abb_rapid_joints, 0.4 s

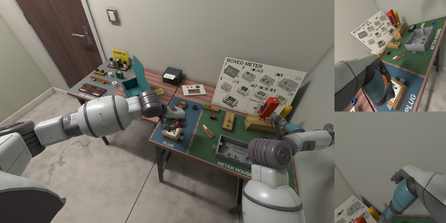R joints 1 10 -4 133 -56 -78 113, 538 -396 275, 86 -30 -41, -21 -95 24, 119, tips 21 -14 152, 30 130 154, 6 130 155. L joints 45 47 -61 117 44 -58 19, 554 78 85, 0 0 -100, -73 68 0, 0, tips 24 -43 133, 27 -71 135, 9 -55 79. Torso joints 569. Camera 103 17 726, 64 15 -75, 23 -97 0
T_ROB_R: MoveAbsJ [0.9,9.9,-3.5,133.3,-55.6,-78.2,112.7], vmax, fine, tool0;
T_ROB_R: g_MoveTo 119.0;
T_ROB_R: Set_thumb [21.3,-13.5,151.9];
T_ROB_R: Set_index [30.0,129.6,153.6];
T_ROB_R: Set_middle [5.7,130.2,154.5];
T_ROB_L: MoveAbsJ [45.5,46.9,-60.9,116.6,44.3,-58.5,19.5], vmax, fine, tool0;
T_ROB_L: g_MoveTo 0.0;
T_ROB_L: Set_thumb [24.2,-43.4,132.8];
T_ROB_L: Set_index [27.2,-70.6,135.4];
T_ROB_L: Set_middle [8.6,-55.2,79.4];
Set_torso [568.6];

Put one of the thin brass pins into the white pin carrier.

T_ROB_L: MoveAbsJ [45.2,47.0,-61.0,116.4,44.2,-58.1,19.3], vmax, fine, tool0;
T_ROB_L: g_MoveTo 0.1;
T_ROB_L: Set_thumb [25.2,-49.4,130.6];
T_ROB_L: Set_index [28.2,-64.8,132.9];
T_ROB_L: Set_middle [8.6,-55.2,79.3];
